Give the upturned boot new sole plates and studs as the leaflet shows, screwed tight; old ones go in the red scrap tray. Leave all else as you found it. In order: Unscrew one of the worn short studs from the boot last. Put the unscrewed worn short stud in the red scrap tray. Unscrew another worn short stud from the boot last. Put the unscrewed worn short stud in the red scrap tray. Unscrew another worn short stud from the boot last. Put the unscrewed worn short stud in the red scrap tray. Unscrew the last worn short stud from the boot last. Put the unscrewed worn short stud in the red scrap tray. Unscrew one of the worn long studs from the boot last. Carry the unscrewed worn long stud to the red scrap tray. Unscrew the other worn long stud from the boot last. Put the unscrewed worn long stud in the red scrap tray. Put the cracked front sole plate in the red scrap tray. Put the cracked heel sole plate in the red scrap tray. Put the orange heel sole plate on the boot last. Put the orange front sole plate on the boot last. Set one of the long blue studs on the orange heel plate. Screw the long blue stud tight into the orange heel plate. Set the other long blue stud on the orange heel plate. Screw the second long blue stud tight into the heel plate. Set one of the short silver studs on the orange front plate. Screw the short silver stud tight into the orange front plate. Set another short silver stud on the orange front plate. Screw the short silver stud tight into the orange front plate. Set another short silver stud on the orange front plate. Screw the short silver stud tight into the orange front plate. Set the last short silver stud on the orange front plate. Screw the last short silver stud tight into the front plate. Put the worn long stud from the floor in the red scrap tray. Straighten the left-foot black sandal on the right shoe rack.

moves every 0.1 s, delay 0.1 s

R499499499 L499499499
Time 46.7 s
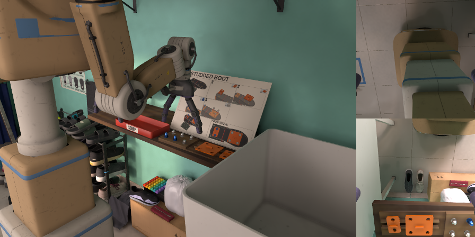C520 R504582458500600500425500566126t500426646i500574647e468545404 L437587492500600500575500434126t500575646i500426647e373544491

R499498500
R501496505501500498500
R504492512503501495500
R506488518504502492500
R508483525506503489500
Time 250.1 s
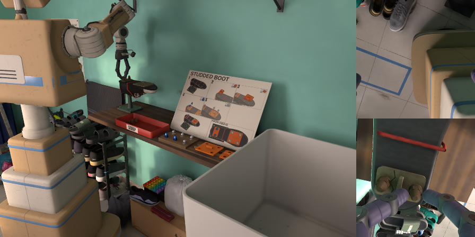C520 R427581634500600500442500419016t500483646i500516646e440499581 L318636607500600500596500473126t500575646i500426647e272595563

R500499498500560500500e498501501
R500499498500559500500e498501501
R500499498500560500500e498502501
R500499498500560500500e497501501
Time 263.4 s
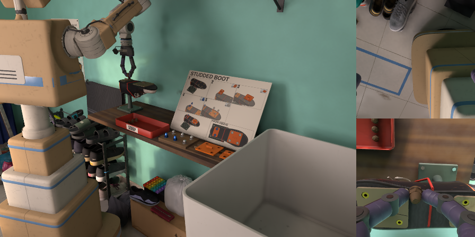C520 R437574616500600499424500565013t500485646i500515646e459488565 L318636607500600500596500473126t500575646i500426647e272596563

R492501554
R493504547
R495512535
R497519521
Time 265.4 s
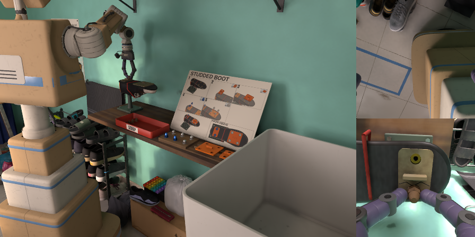C520 R434583642500600500424500565014t500482646i500512646e431505585 L318636607500600500596500473126t500575646i500426647e272596563

R500499498500469500500t500506498i500491497
R500499497500461500500t500513494i500481490e500500500
R501499497500462500500t500520490i500471483e499503501
R501499497500476500500t500520490i500470482
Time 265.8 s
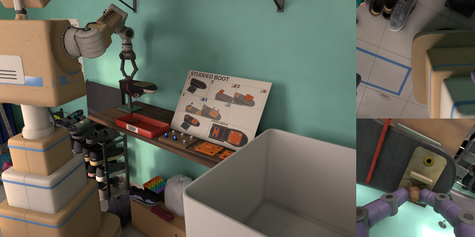C520 R434583642500600500403500526010t500484645i500511646e431503584 L317636607500600500596500473126t500575646i500426647e272596563

Ri500469482
Rt500518492
hold
hold
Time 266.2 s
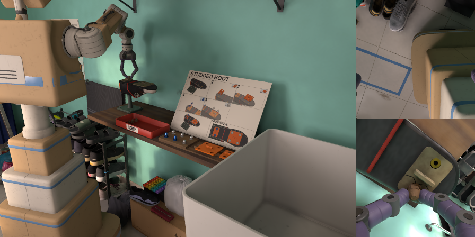C520 R434583643500600500401500511007t500486644i500510645e432503584 L317636607500600500596500473126t500575646i500426647e272596563

Rt500515493i500474486
R501498495500502500500t500507497i500488495
R501498495500505500500t500499500i500501500
R501498496500511500500t500498500i500501500
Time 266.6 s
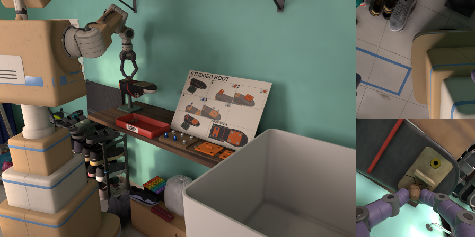C520 R434583643500600501401500513009t500485645i500511646e432503584 L317636607500600500596500473126t500575646i500426647e272596563

R500497496500530500500
R500495496500549500500
R500495497500558500500i500498499e490512505
R500496498500559500500t500502500e493506503
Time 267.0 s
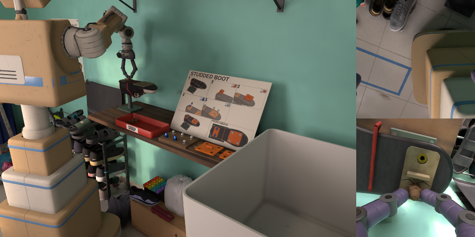C520 R434582642500600501414500551013t500483645i500513646e431505585 L318636607500600500596500473126t500575646i500426647e272596563

R500497498500559500500t500503500e495502501
R500499497500560500500t500501500i500503500e496503501
R500499497500559500500e497503501
R500500498500560500500i500503500e497503501
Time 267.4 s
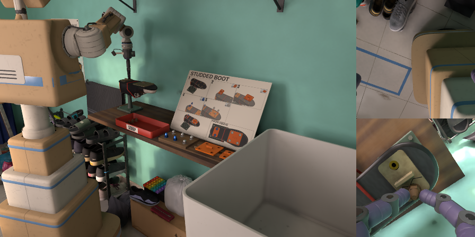C520 R434581642501600500484500599010t500485645i500512646e429506585 L318636607500600500596500473126t500575646i500426647e272596563

R500499498500560500500e495507503
R500499497501555500500e495508502
R500499497501534500500t500499501i500501501
R500499497500513500500
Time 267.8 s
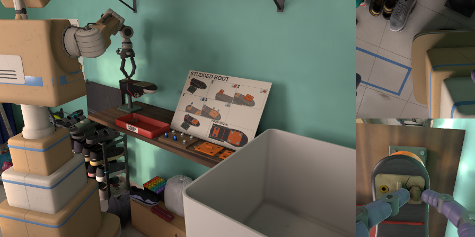C520 R434581642500600500569500572013t500485645i500515646e427508586 L317636607500600500596500473126t500575646i500426647e272595563

R500499497500502500500t500499501i500501500
Ri500501500
hold
Rt500499500
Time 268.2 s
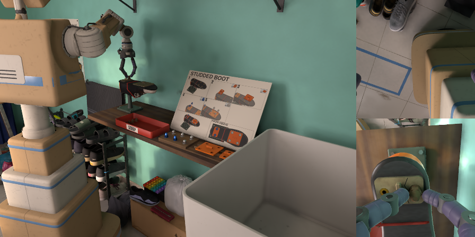C520 R434581642500600500573500568015t500484646i500516646e427509586 L318636607500600500596500473126t500575646i500426647e272595563

hold
hold
R501500495
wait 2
Rt500499501
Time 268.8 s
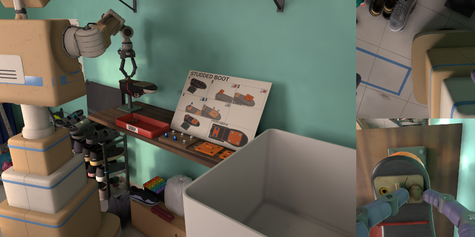C520 R434581642500600500573500569015t500484645i500516646e428509586 L318636607500600500596500473126t500575646i500426647e272595563

Rt500498501
Rt500503501i500495500
Rt500504501
Rt500504500i500495500
R500499497500499500500t500501500i500499500
Rt500506497i500491496
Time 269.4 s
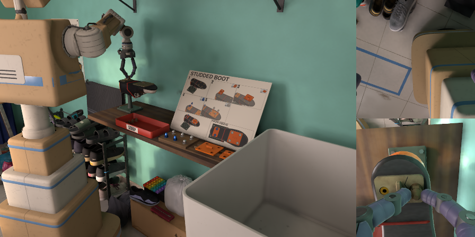C520 R434581642500600500573500569010t500487647i500513647e428509586 L318636607500600500596500473126t500575646i500426647e272595563

R500499497500497500500
R500499497500490500500t500506498i500490497
R500499497500471500500i500491497
R500499498500453500500
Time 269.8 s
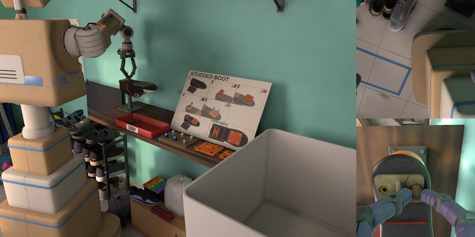C520 R434581641501600499568500574008t500488646i500513646e428508586 L318636607500600500596500473126t500575646i500426647e272595563

R500499497500444501500
R500499497500443501500t500506497i500490496
R500499497500443501500t500507497i500488495e503498499
R499499497500443500500e499503501
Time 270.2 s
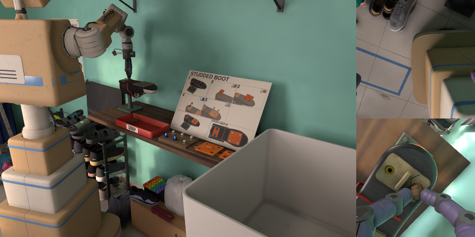C520 R434581641501600500499500600007t500489646i500512647e431502584 L318636607500600500596500473126t500575646i500426647e272595563

R498500498500443500500t500508497i500485494e499503501
R498500497500442500500e499502501
R499500497500442500500t500510496i500484493e499503501
R500500497500443500500t500511495i500483492e499503501
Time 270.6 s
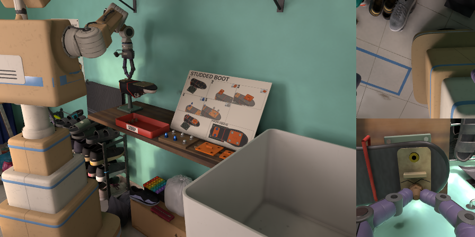C520 R434581642501600500432500573006t500489646i500512646e432502584 L318636607500600500596500473126t500575646i500426647e272595563

R501500498500444500500e498503501
R501500499500443500500t500513494i500482492e498505502
R500500499500443500500e497502501
R500500500500442500500t500514494i500480491e498502501
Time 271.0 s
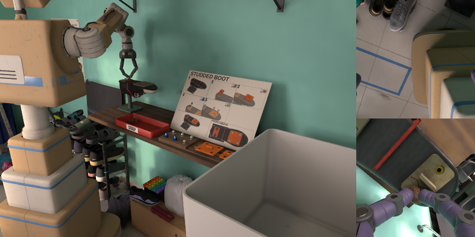C520 R434581641500600500401500487004t500489645i500510645e432502584 L318636607500600500596500473126t500575646i500426647e272596563

R499499501501442500500e497502501
R498499502501442500500t500514493i500480490e497504502
R496499502501443500500e496504502
R494499501500441500500e496501501
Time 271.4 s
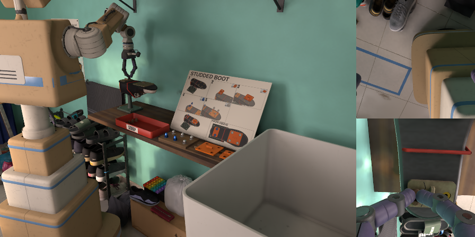C520 R435581640500600500435500424000t500492645i500508645e433502584 L318636607500600500596500473126t500575646i500426647e273596563

R493499500500441501500e497502501
R492499500500441501500e497502501
R490498498500442501500e497502501
R489498497500442501500e497502501
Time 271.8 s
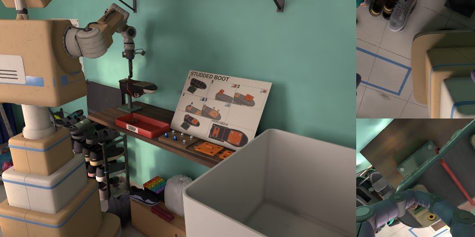C520 R437581642501600500524500403000t500494643i500504643e432502584 L318636607500600500596500473126t500575646i500426647e272596563

R488498495499440502500t500511495i500484492e498502501
R487498494499440502500e497504502
R487498492499441502500t500511495i500483491e498502501
R488498490498447502500t500510495i500481490
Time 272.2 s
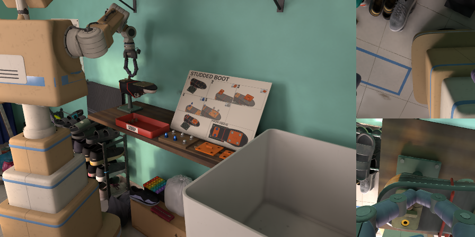C520 R437581644501600501588499453000t500495643i500506644e432502584 L318636608500600500596500473126t500575646i500426647e272595563

R490498488498468501500t500509495
R491498487498488501500i500479489
hold
Rt500506495i500479489
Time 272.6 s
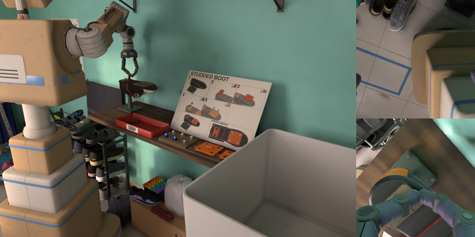C520 R436581644502600502600498502000t500499643i500509645e433500583 L318636607500600500596500473126t500575646i500426647e271595563

R494498488t500505496i500480490
R497499492t500498498i500489494e486522509
R498499494t500488502i500503500e479534513
Rt500482503i500513503e483527510
